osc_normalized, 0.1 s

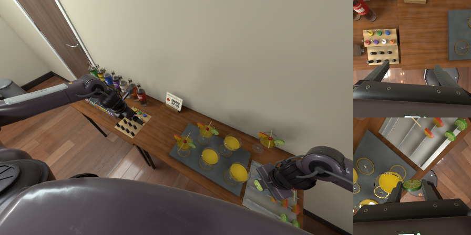R 289 -310 204, 0 0 -100, -87 -49 0, 45. L 473 342 243, 27 -13 -96, -43 -90 0, 110. Base. Camera 124 17 820, 57 14 -81, 23 -97 0

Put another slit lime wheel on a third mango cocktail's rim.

[0.071, 0.131, 0.011, -0.003, 0.005, 0.141, 0.20, 0.000, 0.000, 0.000, 0.000, 0.000, 0.000, -1.00, 0.000, 0.000, 0.000]
